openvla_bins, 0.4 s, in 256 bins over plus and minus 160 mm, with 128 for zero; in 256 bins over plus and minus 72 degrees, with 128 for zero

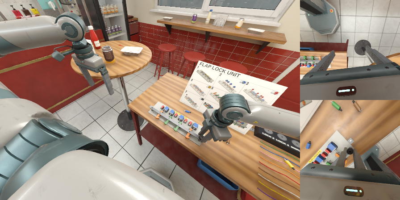R 275 195 525, 0 67 75, 0 75 -67, 26. L -253 -64 518, 0 67 74, -88 -35 32, 128. Base. Camera 573, 0 -67 -74

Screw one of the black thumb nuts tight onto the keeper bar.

129 128 128 128 72 66 81 128 128 128 128 128 128 255 128 128 128
